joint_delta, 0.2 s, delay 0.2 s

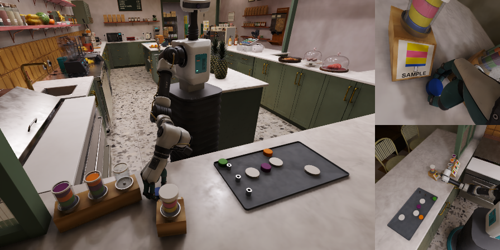R joints 26 28 73 -6 -81 58, 505 -535 16, 0 0 -100, 39 -92 0, 40, tips 15 19 125, 24 73 125, 6 74 125, -10 40 66, -22 39 60. Torso joints 429. Base. Camera 996 -711 580, -74 48 -48, 55 83 -2

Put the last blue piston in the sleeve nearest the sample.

R504506517506480494482t502521495i499492498m500491497r500500496l502500496 B500500500
